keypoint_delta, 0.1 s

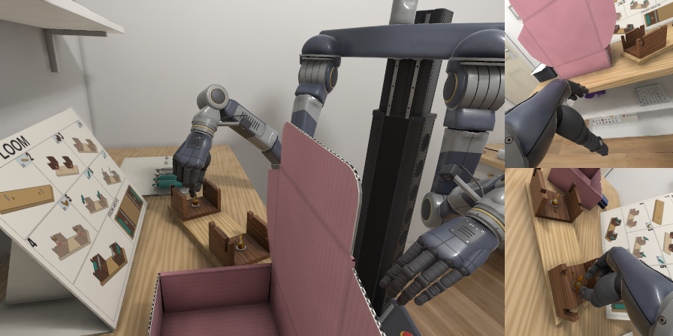R -133 317 698, -12 99 6, -21 3 -98, 6, tips 15 31 124, 15 62 126, 6 43 74, -9 40 66, -21 39 59. L 273 343 415, -35 93 10, 82 25 51, 96, tips 15 12 123, 21 -106 124, 4 -106 125, -13 -107 122, -28 -104 102. Base. Camera 391, 1 34 94, 100 -3 0

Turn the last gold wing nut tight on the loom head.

R500499510487502484514500476t500500501i500500500m500500500r500500500l500500500 L500500500500500500500500500 B500500500
